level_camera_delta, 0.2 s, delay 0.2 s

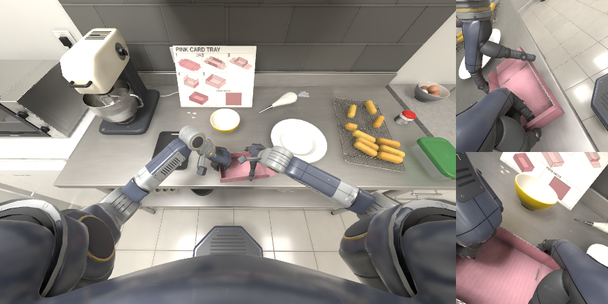R 97 615 324, -14 99 -7, -11 5 99, 96, tips 27 -30 115, 22 107 120, 4 108 128, -17 140 103, -39 125 83. L -36 623 300, -16 99 -1, -98 -16 -12, 0, tips 17 -40 122, 18 -54 122, 7 -45 63, -10 -42 56, -22 -41 51. Base. Head 0 58. Camera 641, 0 85 53, 100 0 0

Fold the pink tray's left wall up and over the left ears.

R500505499498500500500t500509505i500489503m501489502r500500500l500500500 L500511499498500507500t502474487i502520490m500500500r500500500l501501501
